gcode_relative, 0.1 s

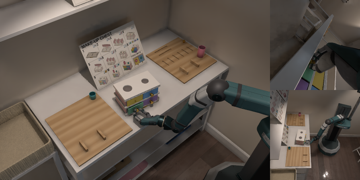R 538 -532 823, 13 -99 0, 99 13 3, 11, tips 15 33 124, 23 61 125, 6 59 125. Base. Camera 955 302 1980, -30 -62 -73, -90 43 0

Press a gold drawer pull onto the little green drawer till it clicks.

G91 G1 X0.3 Y-2.3 Z-0.4 A0.0 B0.0 C-0.3 S0.0
